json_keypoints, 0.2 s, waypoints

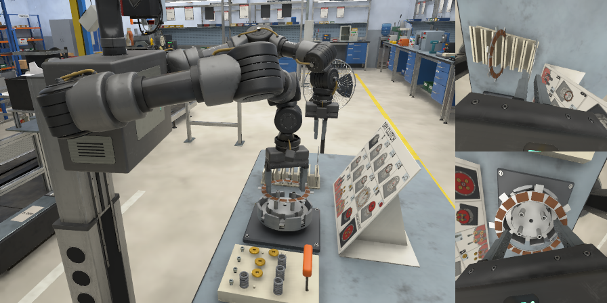R 516 -3 133, 0 0 -100, -96 -29 0, 88. L 638 318 189, 0 0 -100, 100 -9 0, 14. Base. Camera 493 -869 575, -15 92 -36, 99 15 -2
{"right": {"points": [515.7, -2.4, 252.8, 567.8, 13.0, 132.8, 464.0, -18.2, 132.7]}, "left": {"points": [638.4, 317.7, 309.0, 654.8, 316.1, 188.9, 621.3, 319.2, 189.0]}, "base": [0.0, 0.0, 0.000]}

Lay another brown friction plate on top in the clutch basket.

{"right": {"points": [515.4, -1.4, 248.6, 569.2, 14.6, 128.7, 462.0, -17.6, 128.5]}, "left": {"points": [639.5, 319.0, 303.2, 655.9, 317.3, 183.2, 622.5, 320.5, 183.2]}}
